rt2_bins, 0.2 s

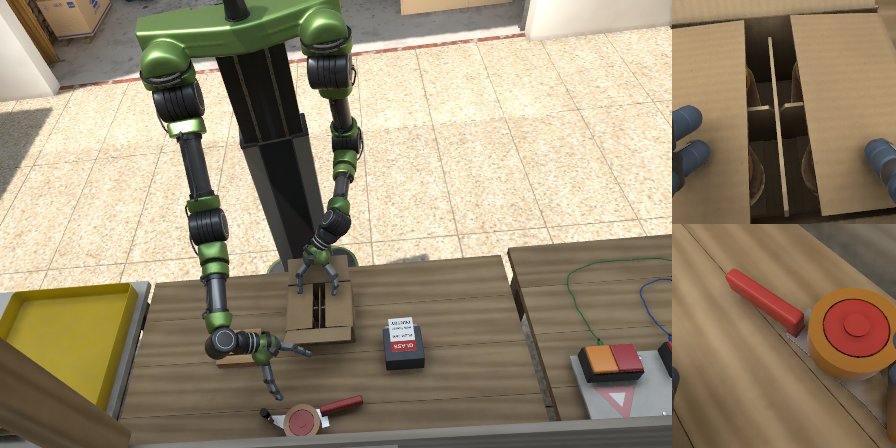R 715 -71 930, 49 51 -71, 72 -70 0, 126, tips 0 -75 146, 12 74 147, -12 74 146. L 439 42 912, 69 -18 -70, -32 -94 -8, 98, tips 0 59 145, 12 -57 147, -12 -54 147. Base. Camera 1327 104 2273, -65 3 -76, 18 98 -12

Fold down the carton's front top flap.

0 128 128 128 128 128 128 0 128 128 128 128 128 128 128 128 128 128 128 128 128 128 128 50 128 128 128 128 128 128 128 126 128 128 128 128
